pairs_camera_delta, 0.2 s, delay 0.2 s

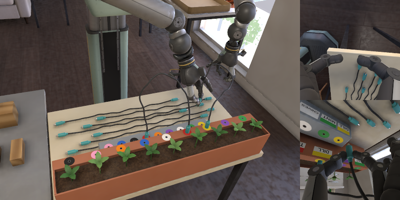R 188 -1 913, 36 84 41, 49 -54 69, 7, tips 0 -14 144, 23 77 145, 0 11 146, -23 78 145. L 348 -108 1140, -6 76 65, 36 62 -69, 25, tips 0 22 129, 23 -103 129, 0 -20 131, -23 -99 132. Base. Camera 711, 7 -76 -64

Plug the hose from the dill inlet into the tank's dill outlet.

R: position x=+13 y=+48 z=-10 rotation rx=-0.3 ry=-0.7 rz=-0.4 grip=-7 thumb thumb_x=+0 thumb_y=+27 thumb_z=-15 index index_x=+0 index_y=+0 index_z=+0 middle middle_x=+0 middle_y=-42 middle_z=-29 ring ring_x=+0 ring_y=+0 ring_z=+0 | L: position x=+0 y=+0 z=+0 grip=+1 thumb thumb_x=+0 thumb_y=+0 thumb_z=+0 index index_x=+0 index_y=-1 index_z=+0 middle middle_x=+0 middle_y=+0 middle_z=+0 ring ring_x=+0 ring_y=-3 ring_z=-3 | base forward=+0 left=+0 turn_left=+0.0
